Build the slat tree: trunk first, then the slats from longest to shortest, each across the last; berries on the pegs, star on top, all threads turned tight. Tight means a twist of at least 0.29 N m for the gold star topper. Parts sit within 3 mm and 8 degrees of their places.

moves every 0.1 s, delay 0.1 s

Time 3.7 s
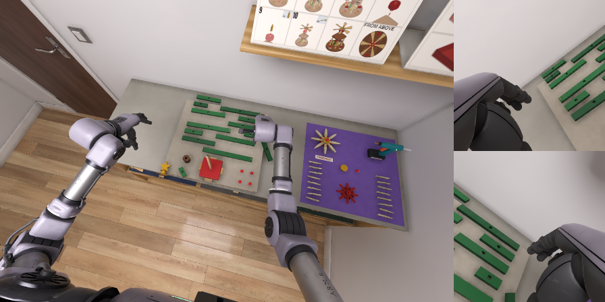C569 R535692349501600500523500597096t515488623i526605624m505606625r484606622l460602603e539636244 L415661330500600500477500403096t515512623i526395624m505394625r484394622l460398603e379628231 E513569

hold
R501500500
R503500501501501499500
R508501502503502497500
R514501502506504495500
R520501503508505493500
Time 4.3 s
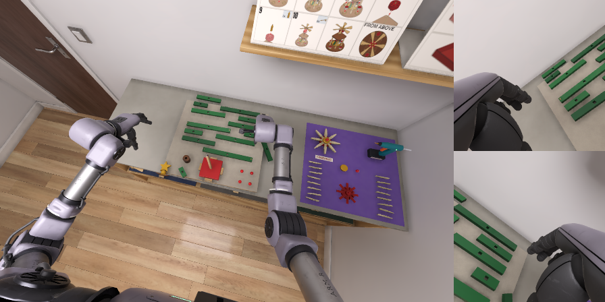C569 R537692350503600502525497597096t515488623i526605624m505606625r484606622l460602603e539637243 L415661330500600500477500403096t515512623i526395624m505394625r484394622l460398603e379628231 E513569

R525500504510506491500
R530497504512506489500
R533495502514505487500
R535491502516505485500
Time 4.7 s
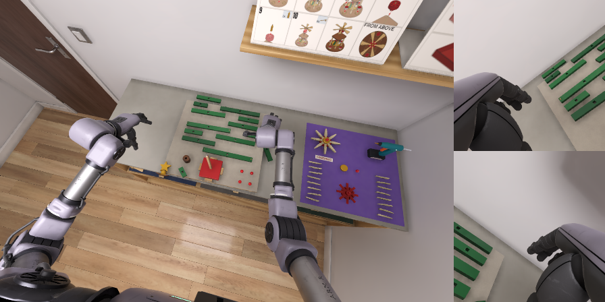C569 R548692352516598515531481593096t515488623i526605624m505606625r484606622l460602603e540639239 L415661330500600500477500403096t515512623i526395624m505394625r484394622l460398603e379628231 E513569

R534487501518503484500
R531483499519501484500
R529481496520498483500
R524478494520494482500
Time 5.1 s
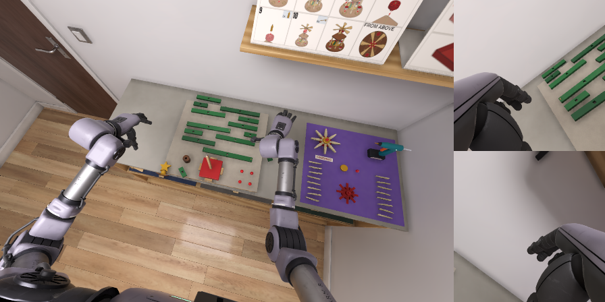C569 R563686353537585537528451583096t515488623i526605624m505606625r484606622l460602603e541644232 L415661330500600500477500403096t515512623i526395624m505394625r484394622l460398603e379628231 E513569

R520475491519491482500
R517470488520490486500
R517465485519490491500
R515463482518489495500
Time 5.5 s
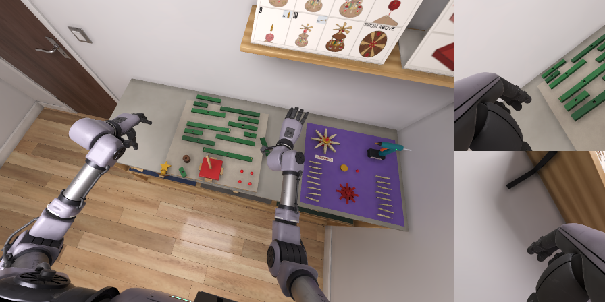C569 R572674350549560563505426567096t515488623i526605624m505606625r484606622l460602603e542648222 L415661330500600500477500403096t515512623i526395624m505394625r484394622l460398603e379628231 E513569

R512464480515487497500e508506474
R508467477511485498500e509506474
R505470475506485499500e509505474
R503474473502486500500
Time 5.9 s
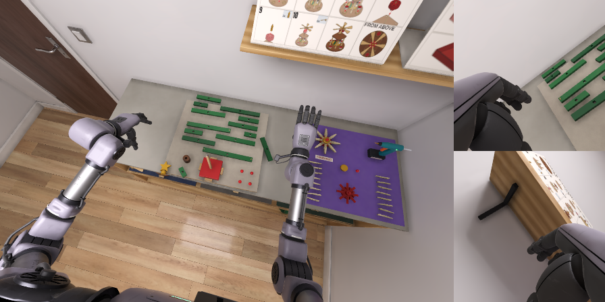C569 R577659343537542583489414549096t515488623i526605624m505606625r484606622l460602603e545651211 L415661330500600500477500403096t515512623i526395624m505394625r484394622l460398603e379628231 E513569

R503478471498487500500
R503482470495489501500
R504485469492492502500
R506487468490495502500
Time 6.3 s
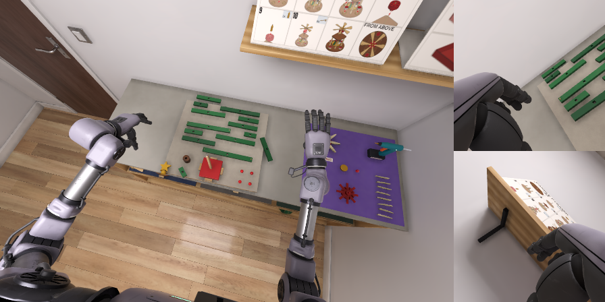C569 R577650331521544587480415548096t515488623i526605624m505606625r484606622l460602603e549653200 L415662330500600500477500403096t515512623i526395624m505394625r484394622l460398603e379628231 E513569

R508489468489498503500
R510489469490501503500
R510489471490503504500
R511487471491505504500
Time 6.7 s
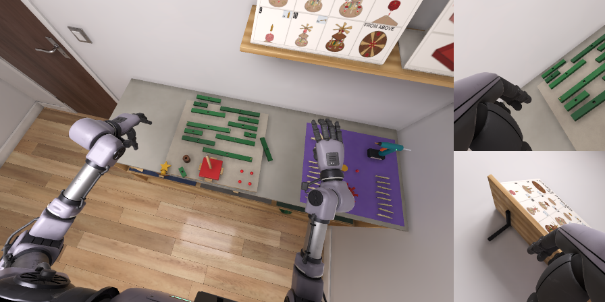C569 R580646317515557580481422559096t515488623i526605624m505606625r484606622l460602603e552653190 L415662330500600500477500403096t515512623i526395624m505394625r484394622l460398603e379628231 E513569

R512487472492507504500
R511488475493508504500
R511488477495508504500
R510488480496508503500
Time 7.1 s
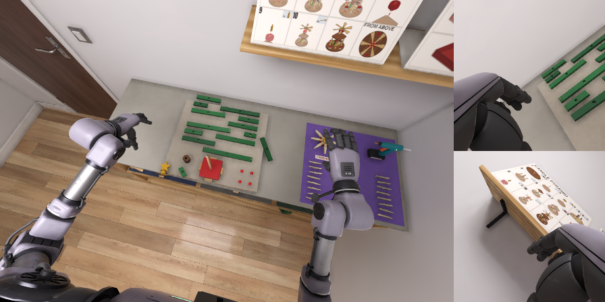C569 R585641305518568571491429570096t515488623i526605624m505606625r484606622l460602603e555652182 L415662330500600500477500403096t515512623i526395624m505394625r484394622l460398603e379628231 E513569

R508489483497508503500
R506491487498506502500
R505493490499505501500
R504496493500503501500
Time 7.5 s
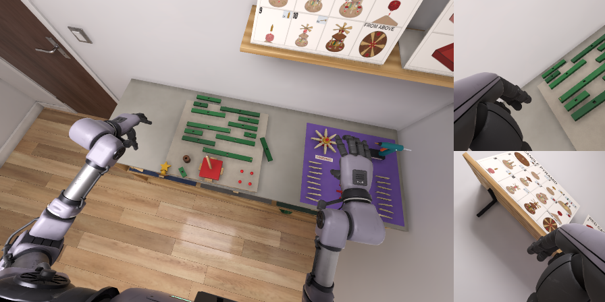C569 R588636297522572566502432573096t515488623i526605624m505606625r484606622l460602603e556651178 L415662330500600500477500403096t515512623i526395624m505394625r484394622l460398603e379628231 E513569

hold
hold
hold
R500500500
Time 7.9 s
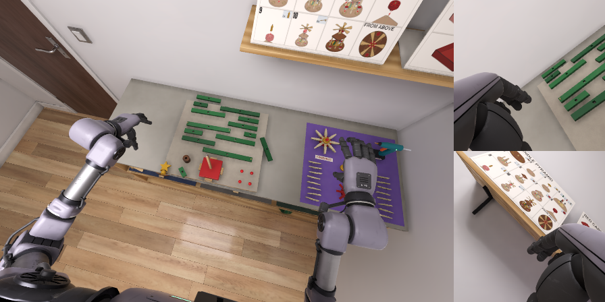C569 R590635295523572565505432573096t515488623i526605624m505606625r484606622l460602603e557651176 L415662330500600500477500403096t515512623i526395624m505394625r484394622l460398603e379628231 E513569

Rr500499500
Rr502480501l502492504
Rr504448487l508464505
Rr505439457l512440485
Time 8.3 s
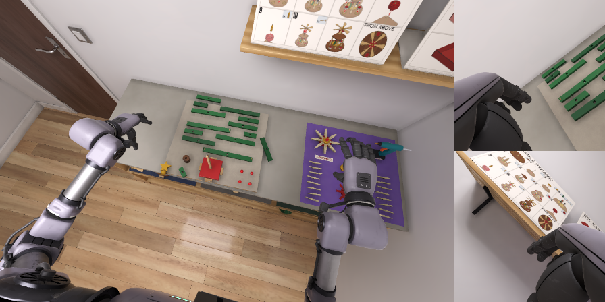C569 R590635295523572565504432573096t515488623i526605624m505606625r485591623l462596606e557651176 L415662330500600500477500403096t515512623i526395624m505394625r484394622l460398603e379628231 E513569

Rr502461448l510449457
Rr500488463l504476456
hold
Rr500500495l500501491
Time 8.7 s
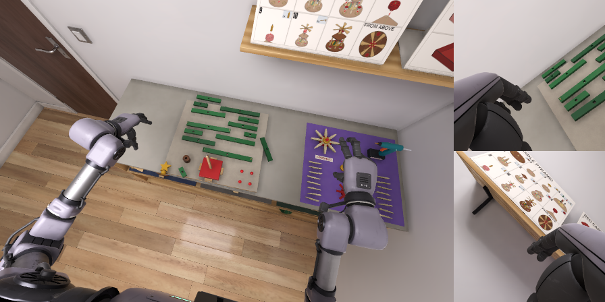C569 R590635295523572565504432573096t515488623i526605624m505606625r489540569l473536565e557651176 L415662330500600500477500403096t515512623i526395624m505394625r484394622l460398603e379628231 E513569

Rt500501501i500499501m500498500l500501496 L501499500t500499501i500501501m500502500r500502500l500501501
Rt500505501i500495501m500495500 L505496499504500500500t500495501i500505501m500505500r500505500l501504502
Rt500508501i499492501m500492500 L511491499508501499500t500492501i499508501m500508500r501508500l501506503
Rt500509501i499492500m500490500 L517486498512502499500t500490501i499508500m500510500r501509500l501507503
